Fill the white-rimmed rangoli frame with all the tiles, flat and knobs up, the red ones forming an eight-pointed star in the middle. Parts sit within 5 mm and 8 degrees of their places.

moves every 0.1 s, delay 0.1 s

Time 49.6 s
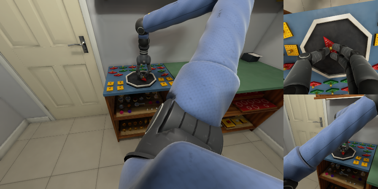C539 R504609445500600499400500504003t500485677i515514678m485509677e588484383 E436539

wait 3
R501500497501502500500
R501501496501503500500
R501503497500502500500
R500505498
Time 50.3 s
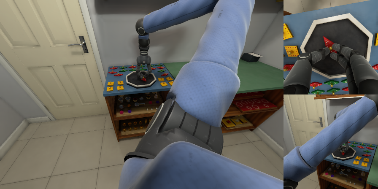C539 R504609444500600500400500506003t500485677i515514678m485509677e588484383 E436539

R500506499
R500505499
R500502499
hold
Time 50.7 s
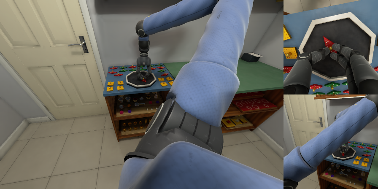C539 R504612444500600500400500507003t500485677i515513678m485509677e588486384 E436539

hold
Rt500501499i500499500
R500499498t500501500i500499500
R500498498t500498500i500502500m500502500
R500496499t500499500i500501500m500501500
R500492499t500498500i500502500m500503500
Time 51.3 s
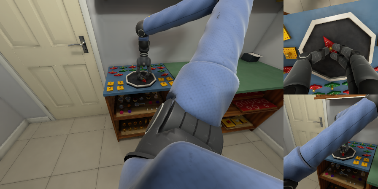C539 R504612444500600500400500507006t500484677i515514678m485510677e588486384 E436539

R501488499t500497500i500503500m500504500
R502485502t500495500i500505500m500508500
R503485507500499500500m500507501
R506489515
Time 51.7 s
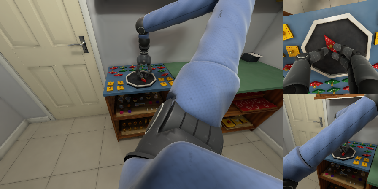C539 R505607446500600500400500506016t500479677i515519678m485517678e588484383 E436539

R510493522500498500500m500503501
R513496532501498500500
R516497540501498500500m500501500e486502510
R518499545500498500500
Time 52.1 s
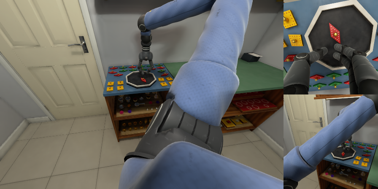C539 R509605457500600500400500504018t500479677i515520678m485519678e586483384 E436539

R519498547501498500500
R519498547501498500500
R519498547501498499500
R518499547501498499500
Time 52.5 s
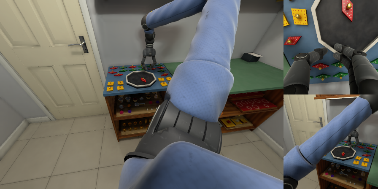C539 R516605477499600499400500501018t500479677i515520678m485519678e579485389 E436539

R518498546502498500500
R517500543502497500500
R515502538
R511507529501498500500
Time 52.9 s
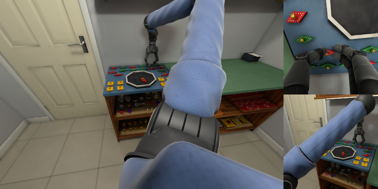C539 R524606496500600499400500497018t500479677i515520678m485519678e569488396 E436539

R508510520
R505509511502499500500
R503505505
hold
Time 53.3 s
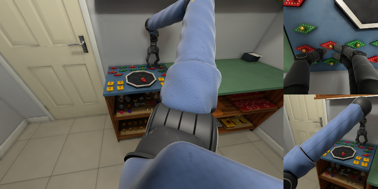C539 R527610504499600499400499495018t500479677i515520678m485519678e563493400 E436539

hold
hold
hold
hold
R501504497
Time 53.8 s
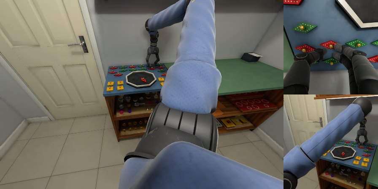C539 R527610505500600500400500495018t500479677i515520678m485519678e563494401 E436539

R501509496t500505500i500495500m500495500e497508506
R501511497500501500500t500506500i500494500
R500507499i500494500m500495500
R500503499500500500500t500506500i500494500m500494500
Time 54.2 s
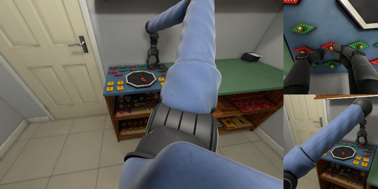C539 R527614504500600500400500496012t500482677i515516679m485516678e564495401 E436539

R501500498t500506500i500494500m500494500
R500501498t500501500i500499500m500494500
R500503498t500502499i500497499m500499500
R500504499t500504498i500495498m500499499
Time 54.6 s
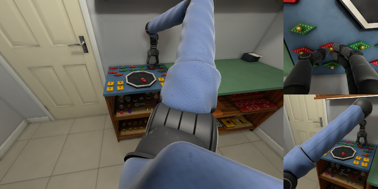C539 R527615504500600500400500496003t500486678i515513679m485510678e564496402 E436539

R501504499
hold
R501504498
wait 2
R500498498
R500491498
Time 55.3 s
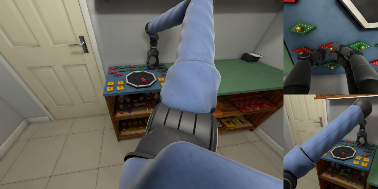C539 R527615505500600500400500496003t500486677i515513679m485509677e564496402 E436539

R499480495500501500500
R498470489501503500500
R495471481501504500500
R492479472500505500500
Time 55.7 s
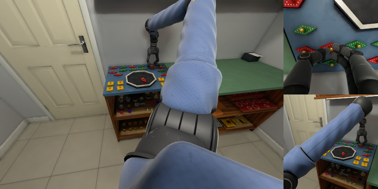C540 R527609502500600500400500498002t500486677i515513679m485509677e565492399 E436539

R489488464499506500500
R486493456499506500500e521494487
R484496451499506500500e523495486
R484496448499506500500e523498487
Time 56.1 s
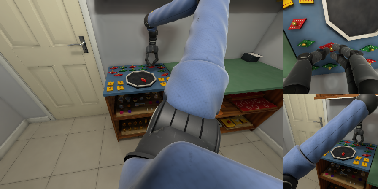C539 R522604488500600501400500506002t500486677i515513679m485509677e574487392 E436539

R483498447499506500500e522500488
R483499447499506500500e519500489
R485499451499506500500e516501491
R487499457498506501500e513502493
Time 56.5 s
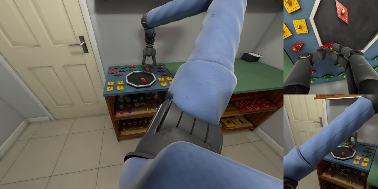C539 R515603467501600501401500515002t500486677i515513679m485509677e584484385 E436539

R490502467498506501500
R493505477499505500500
R495509486499503500500
R497511492
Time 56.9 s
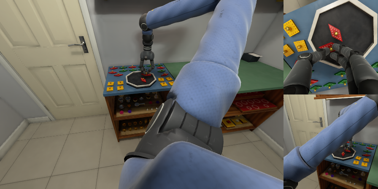C539 R510604453500600501403500523002t500486677i515513679m485509677e589485383 E436539

R499509496499501501500
R501505498
R501501499
hold
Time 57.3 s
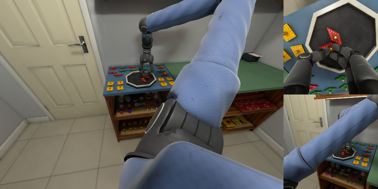C539 R510609451500600500403500525002t500486677i515513679m485509677e590487383 E436539

R500499499
hold
hold
hold
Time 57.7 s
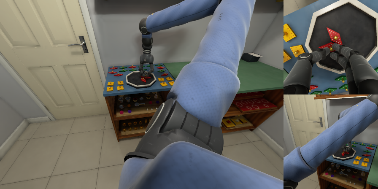C539 R510609451500600500403500524002t500486677i515513679m485509677e590487384 E436539

hold
R501498498
R501499498500501500500
R501502498
R500504499
R500504498
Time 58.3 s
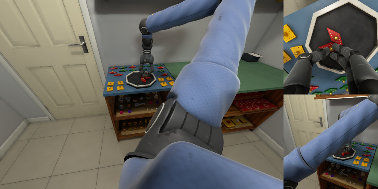C539 R510610451500600499403500525002t500486677i515513679m485509677e591488384 E436539

R499503498
R499502497
R500501498
R500500498
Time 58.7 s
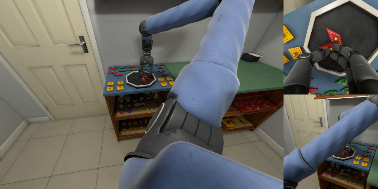C539 R510612450500600499403500525002t500486677i515513679m485509677e591489385 E436539

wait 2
Rt500502499i500496499
R500498498t500501500i500499500
Rt500499500i500501500m500501500
R500496499
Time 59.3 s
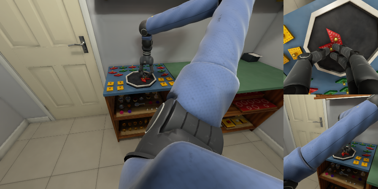C539 R509612450500600499403500525003t500486677i515513679m485509677e591489385 E436539

R501492499t500498500i500502500m500502500
R501488499t500497500i500503500m500504500
R504485500t500494499i500506499m500509500
R507485502
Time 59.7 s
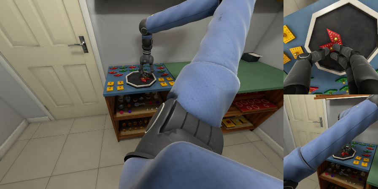C539 R510610450500600499403500525007t500484677i515516679m485511677e591488384 E436539

R515488506t500497500m500506501
R522493510i500501500
R531496514
R538498517m500501500
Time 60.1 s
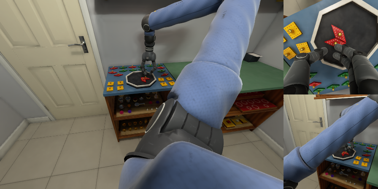C539 R515605453499600499403500525018t500479677i515520678m485518678e592485381 E436539

R543498518
R545498519501500499500
R545498520
R545498520
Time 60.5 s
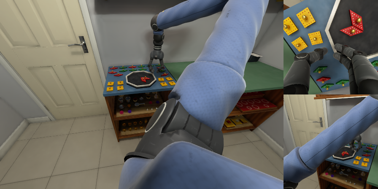C539 R532605461500600499403500525018t500479677i515520678m485519678e596483377 E436539

R542500518
R537503516e500502502
R528508512e499505504
R519511508e500508506
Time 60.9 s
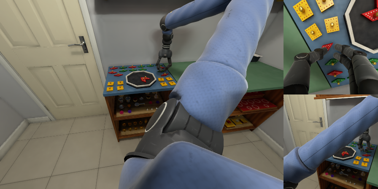C539 R550606470500600499403500525018t500479677i515520678m485519678e597483375 E436539

R511509504
R506505502501501500500
hold
hold
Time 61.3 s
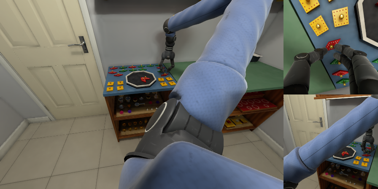C539 R555610472500600500403500526018t500479677i515520678m485519678e598485376 E436539

hold
hold
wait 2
R500504499
R499509499500501500500t500505500i500495500m500496500
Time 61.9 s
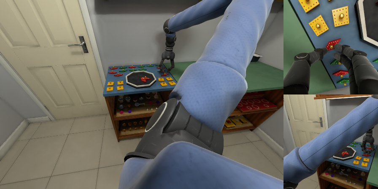C539 R555611472500600500403500526018t500479677i515520678m485519678e598485376 E436539

R499510499t500506500m500495500
R500507499t500506500i500494500m500495500
R500503498t500506500i500494500m500495500
R500501498t500506500i500494500m500495500
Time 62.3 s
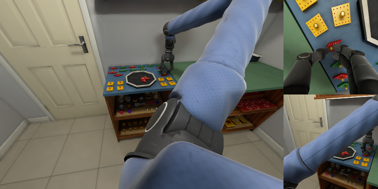C539 R555615472500600500404500527007t500485677i515515678m485515678e599487377 E436539

R500501499t500501500i500499500m500495500
R499502499i500500499m500495500
R499503499t500504498i500495498m500499499
R499504499t500506498i500494498m500499499
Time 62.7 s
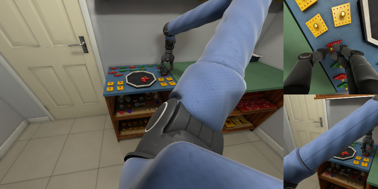C539 R555615472500600500404500527003t500486677i515515679m485509678e599487377 E436539

hold
Rt500505499
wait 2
R499497499
R499490499
R496480498
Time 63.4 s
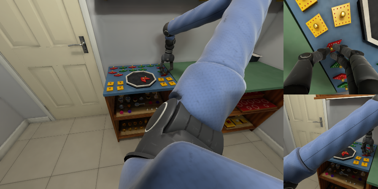C539 R555615472500600500404500527002t500488677i515515679m485509677e599487377 E436539

R492472496500499500500
R485473494
R477480493500498500500
R469488491500498500500
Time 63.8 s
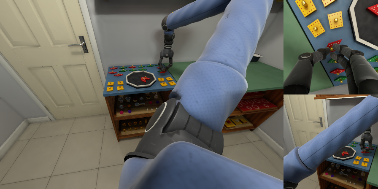C539 R551605471500600500403500526001t500488677i515515679m485509677e597483375 E436539

R462492488500498500500
R457496487500498500500
R455498486500498500500
R454499486499498501500
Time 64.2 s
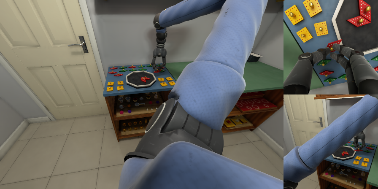C539 R534603467501600500403501523001t500488677i515515679m485509677e594482377 E436539

R455498486499498501500e484506515
R458498487500498501500
R463499488500498500500
R472501491500498501500
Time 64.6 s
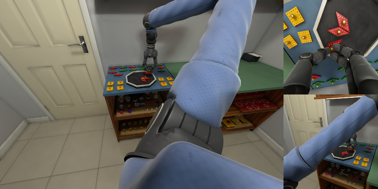C539 R516603461500600500402500520001t500488677i515515679m485509677e588483382 E436539

R481505494500498501500
R489509496
R494511497
R497508498
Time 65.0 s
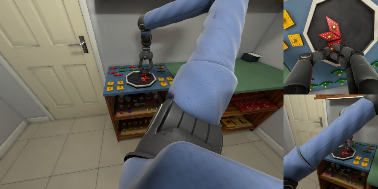C539 R508606459500600500402500518001t500488677i515515679m485509677e585486386 E436539

R500504499
R501501499
hold
hold
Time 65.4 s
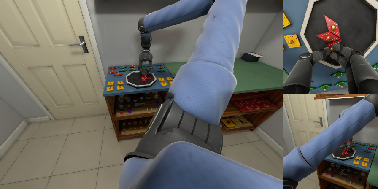C539 R508609459500600500402500518001t500488677i515515679m485509677e585488387 E436539

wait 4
R500499500500501500500
R500500501500502500500
R501502500
R501504499
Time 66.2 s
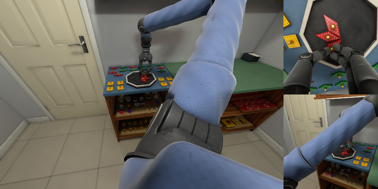C539 R508609460500600500402500520001t500488677i515515679m485509677e585488388 E436539

R501504497
R500503496
R501502496
R501502496
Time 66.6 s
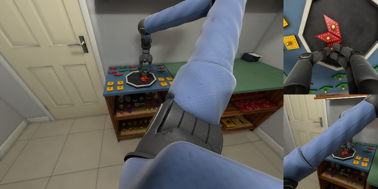C539 R508611459500600500402500520001t500488677i515515679m485509677e586489388 E436539

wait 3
Rt500502499i500497499
Rt500501500i500499500
R500499498t500498500i500502500m500502500
Rt500497500i500503500m500503500
Rt500496500i500504500m500505500
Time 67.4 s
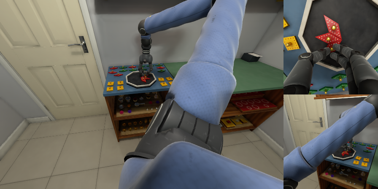C539 R508612459500600500402500520002t500487677i515516679m485509677e586489388 E436539

Rt500494500i500505500m500506500
Rt500494500i500504500
Rt500494500i500503499
Rt500497500m500502501
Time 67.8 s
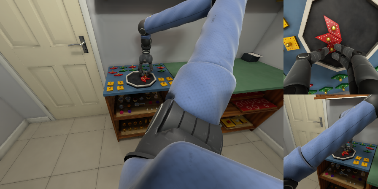C539 R508612459500600500402500520013t500482677i515519679m485515677e586489388 E436539

Rt500501500
R500497499i500498500
R500496499i500496500
R501494499t500498500i500499500m500503500
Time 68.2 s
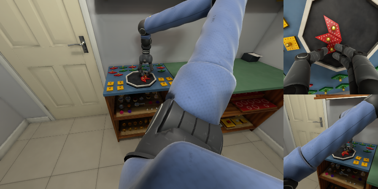C539 R508612459500600500402500520015t500481677i515520678m485517678e586489388 E436539

R501490499
R499486501500501500500
R497485503
R494487509500503500500
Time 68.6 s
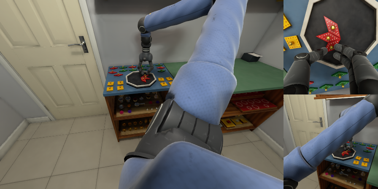C539 R508608459500600500402500520018t500479677i515519678m485520678e586488387 E436539

R490490518500504500500
R486495526500505500500
R482498533500505500500
R480498535501504500500e469516525
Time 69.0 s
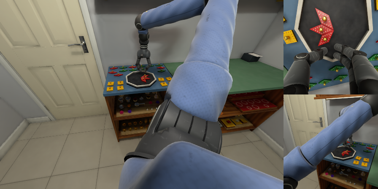C539 R503605468500600499403500526019t500479677i515520678m485520678e580489391 E436539

R481498533501504500500e469514522
R482498530501504500500e468511519
R483498529501504500500
R483497529501503500500
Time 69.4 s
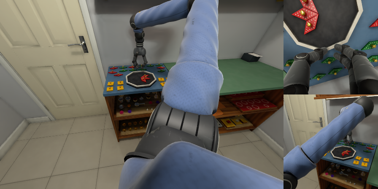C539 R495605482500600499405501532019t500479677i515520678m485520678e566493399 E436539

R483498529501503501500
R483498529501503501500
R484498529501504500500e457501510
R484498529501504500500e453499508
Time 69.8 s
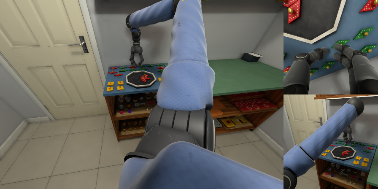C539 R488605495500600499407501536019t500479677i515520678m485520678e551494405 E436539

R482498529502504500500e450499507
R482501530501504501500e447504507
R483503529501504501500e450509507
R487508523501504500500
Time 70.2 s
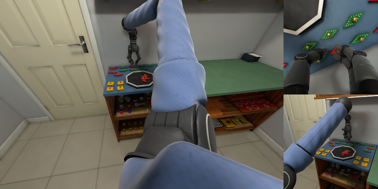C539 R480607510500600498410501543019t500479677i515520678m485520678e524493407 E436539

R492509515502503500500
R497507508502502501500
R499502503
R499499500501501501500
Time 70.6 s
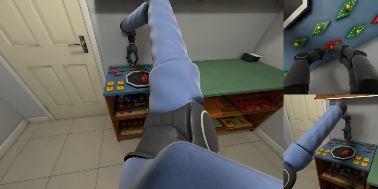C540 R478610515500600499411500546019t500479677i515520678m485520678e519497409 E436539

hold
hold
R501499498
hold
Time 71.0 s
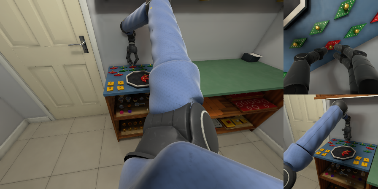C539 R477610515500600500411500547019t500479677i515520678m485520678e519497409 E436539

hold
hold
R501503498
R502508498t500505500i500496500m500495500
R502509498t500506500i500495500
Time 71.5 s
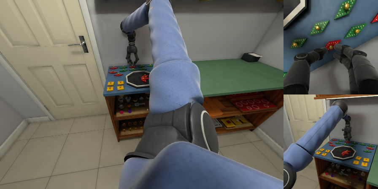C539 R477611515500600500411500546019t500479677i515520678m485520678e520497410 E436539

R501507498t500506500m500495500
R500503498t500506500i500495500m500494500
R500500499t500506500i500495500m500495500
R500500499t500501500i500499500m500494500
